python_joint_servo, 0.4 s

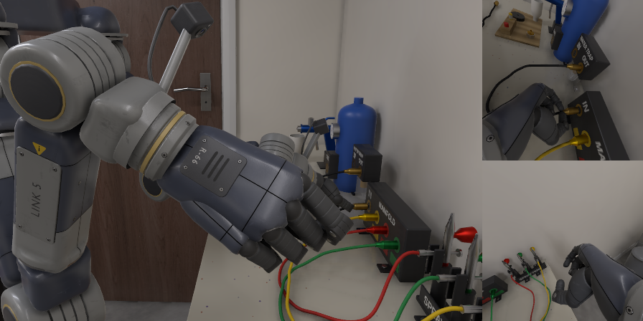R joints 37 33 1 120 28 -101 43, 482 -352 1021, 52 48 -71, 68 -73 0, 16, tips 17 25 106, 17 69 107, 6 43 74, -10 40 66, -21 40 59. L joints -25 37 -7 68 -41 -83 147, 643 69 846, 81 -15 -57, 4 -95 31, 0, tips 17 -40 106, 18 -57 108, 7 -44 64, -10 -41 58, -21 -40 52. Torso joints 523. Base. Camera 434 -664 1179, -3 96 -29, 100 4 0
right.servo_j([0.654, 0.579, 0.019, 2.092, 0.494, -1.771, 0.756])
right.gripper.move(0.016)
right.move_thumb(0.017, 0.025, 0.106)
right.move_index(0.017, 0.069, 0.107)
right.move_middle(0.006, 0.043, 0.074)
right.move_ring(-0.010, 0.040, 0.066)
right.move_little(-0.021, 0.040, 0.059)
left.servo_j([-0.443, 0.644, -0.123, 1.192, -0.724, -1.457, 2.573])
left.gripper.move(0.000)
left.move_thumb(0.017, -0.040, 0.106)
left.move_index(0.018, -0.057, 0.108)
left.move_middle(0.007, -0.044, 0.064)
left.move_ring(-0.010, -0.041, 0.058)
left.move_little(-0.021, -0.040, 0.052)
torso.move(0.523)
base.move(0.000, 0.000, 0.000)

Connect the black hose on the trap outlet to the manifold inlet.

right.servo_j([0.653, 0.579, 0.018, 2.089, 0.492, -1.768, 0.756])
right.gripper.move(0.017)
right.move_middle(0.006, 0.044, 0.074)
right.move_little(-0.022, 0.040, 0.059)
left.servo_j([-0.440, 0.664, -0.120, 1.171, -0.721, -1.451, 2.568])
left.move_thumb(0.023, -0.068, 0.081)
left.move_index(0.025, -0.028, 0.083)
left.move_middle(0.007, -0.045, 0.062)
left.move_ring(-0.011, -0.042, 0.056)
left.move_little(-0.022, -0.042, 0.051)
